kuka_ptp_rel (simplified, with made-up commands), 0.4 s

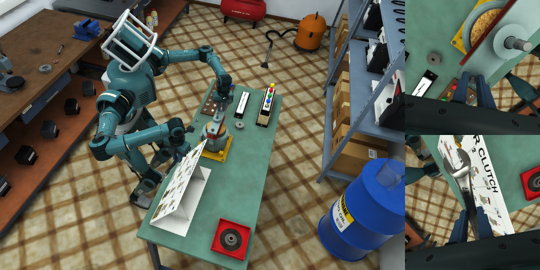R joints 127 64 -109 100 -72 101 -43, 430 -347 1101, 0 0 -100, 98 -20 0, 17. L joints 93 31 -86 87 -87 96 -7, 506 133 1000, -1 1 -100, -90 -44 0, 16. Torso joints 385. Base. Camera 737 -1047 2150, -18 63 -76, 95 32 4

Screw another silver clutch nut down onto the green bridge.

R: GRIP(0.0)
L: PTP_REL {A1 -0.76, A2 -0.09, A3 1.07, A4 0.05, A5 -0.73, A6 0.67, A7 -49.92}
L: GRIP(0.1)
